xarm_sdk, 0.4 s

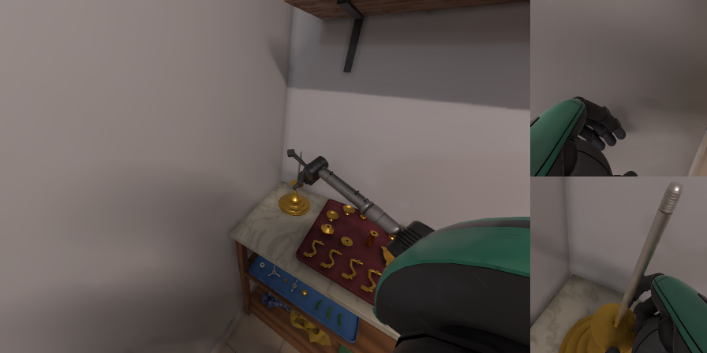R 587 -470 126, 35 21 -91, 50 -87 -1, 32, tips 15 18 108, 15 85 115, 7 45 63, -10 43 56, -22 42 51. L 268 230 -13, -3 4 -100, -100 5 3, 39, tips 15 -20 124, 21 -74 125, 4 -74 126, -12 -75 122, -28 -76 109. Base. Head -28 33. Camera 88 -41 603, 73 -39 -56, -46 -89 1
right.set_servo_cartesian([587.2, -469.6, 126.0, -179.3, -24.0, 29.7])
right.set_gripper_position(285)
right.move_thumb(15.3, 18.2, 108.1)
right.move_index(14.5, 85.4, 115.5)
right.move_middle(6.7, 45.4, 62.7)
right.move_ring(-9.8, 42.5, 55.8)
right.move_little(-22.0, 41.6, 51.0)
left.set_servo_cartesian([267.9, 230.2, -13.3, 178.0, 2.4, -92.7])
left.set_gripper_position(345)
left.move_thumb(14.7, -19.7, 124.3)
left.move_index(21.0, -73.6, 125.4)
left.move_middle(4.1, -73.6, 125.5)
left.move_ring(-12.4, -74.6, 121.7)
left.move_little(-27.6, -76.5, 109.2)
base.move(0.0, 0.0, 0.0)
head.move(-27.5, 33.1)

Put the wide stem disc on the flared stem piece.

right.set_servo_cartesian([587.6, -470.8, 87.3, -179.4, -24.0, 29.6])
right.set_gripper_position(155)
right.move_thumb(15.6, 30.5, 102.4)
right.move_index(17.0, 64.8, 111.9)
right.move_middle(6.7, 44.6, 63.3)
right.move_ring(-10.0, 42.3, 55.8)
right.move_little(-21.3, 40.8, 51.8)
left.set_servo_cartesian([267.7, 230.2, -13.2, 178.0, 2.4, -92.7])
left.move_thumb(14.8, -19.3, 124.5)
left.move_index(20.9, -73.8, 125.5)
left.move_middle(4.1, -73.7, 125.2)
left.move_ring(-12.5, -75.0, 121.7)
left.move_little(-27.5, -76.6, 109.1)
base.move(-0.2, 0.0, 0.0)
head.move(-27.5, 33.0)
